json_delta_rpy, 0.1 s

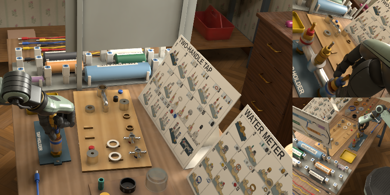R 475 66 100, 3 3 -100, 70 72 5, 6, tips 10 38 149, 31 71 150, 8 54 84, -13 50 74. Base. Camera 620 -978 929, 10 83 -55, 99 -6 9

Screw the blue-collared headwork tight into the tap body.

{"arm": {"grip": 0.00, "index": {"index_x": -1.5, "index_y": 0.8, "index_z": -0.3}}}
